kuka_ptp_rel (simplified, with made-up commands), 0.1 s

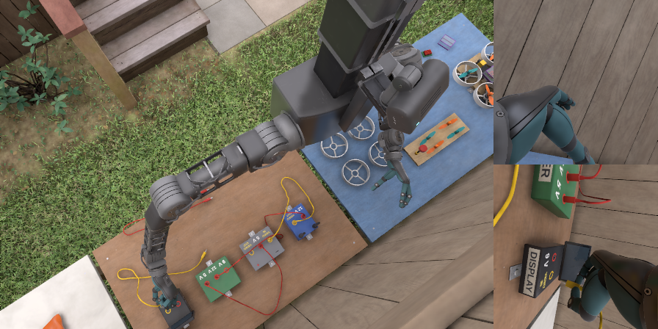R joints 8 95 -88 71 94 54 -47, 274 -831 106, 46 -75 -47, 85 52 1, 0, tips 19 36 106, 19 57 108, 7 46 62, -10 43 56. L joints -42 29 -15 134 -49 -4 119, 351 98 191, 44 -80 -40, -89 -32 -34, 96, tips 15 12 123, 21 -106 124, 4 -106 125, -13 -107 122. Torso joints 441. Base. Camera 333 -471 1530, -25 13 -96, 50 87 -2

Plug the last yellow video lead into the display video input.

R: PTP_REL {A1 0.34, A2 -0.81, A3 0.62, A4 -1.13, A5 -0.62, A6 -0.88, A7 0.35}
R: GRIP(0.3)
R: SET_thumb({thumb_x 0.0, thumb_y -1.8, thumb_z 1.9})
R: SET_index({index_x 0.0, index_y 1.1, index_z 1.0})
